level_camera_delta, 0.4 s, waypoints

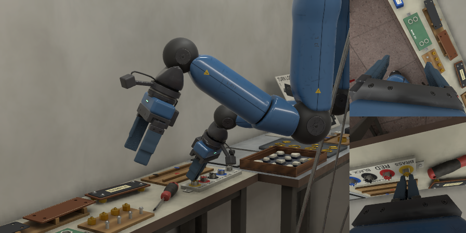R 53 461 1726, -43 85 30, -58 0 -81, 9. L -82 272 1217, -42 91 -4, -27 -8 96, 94. Base. Camera 504, 0 16 99, 100 1 0

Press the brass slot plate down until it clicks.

R499493501499499498501 L497501501500500500500 B500500500
